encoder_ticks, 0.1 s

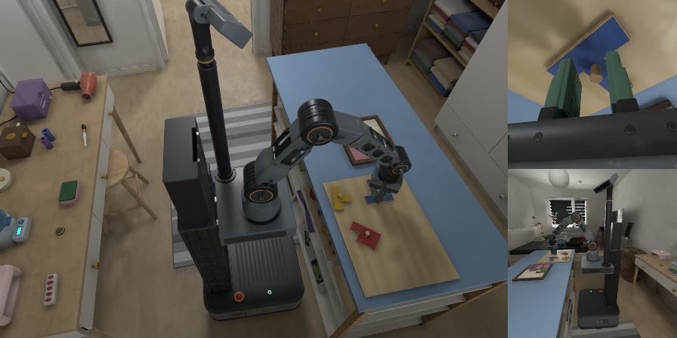R joints 5 23 108 -1 49 -66, 498 -51 62, 0 0 -100, -88 48 0, 28. Torso joints 444. Base. Camera -7 -612 1070, 5 59 -81, 99 -13 -3
2105,2307,3277,2038,2607,1300,28,444,0,0,2048

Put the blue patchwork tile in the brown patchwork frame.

2093,2319,3269,2038,2602,1312,28,444,0,0,2048
